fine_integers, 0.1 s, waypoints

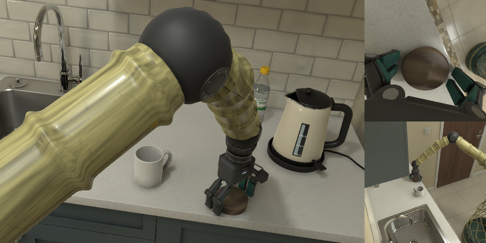R 734 -691 10, 0 -1 -100, -71 71 -1, 112. Camera -46 -590 736, 84 5 -53, 11 -99 8
73429,-69055,1031,-12028,29013,-128,11193

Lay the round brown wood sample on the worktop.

73455,-69087,1012,-11869,29062,-169,5042
